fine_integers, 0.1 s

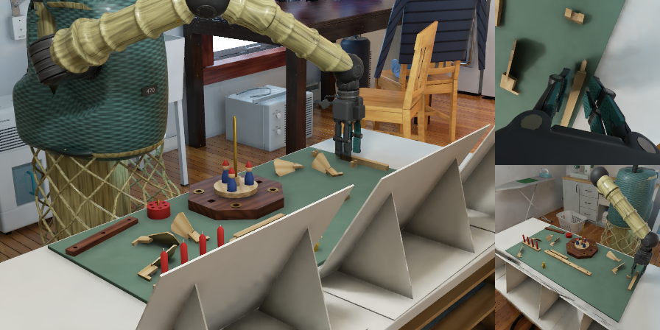R 709 295 48, 4 -1 -100, 6 100 0, 34. Base. Camera 1742 -1377 702, -61 72 -34, 77 64 -2
70853,29466,4756,951,31046,-65,3377,0,0,0

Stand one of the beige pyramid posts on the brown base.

70884,29432,3683,837,31052,-53,3377,1,-1,-3
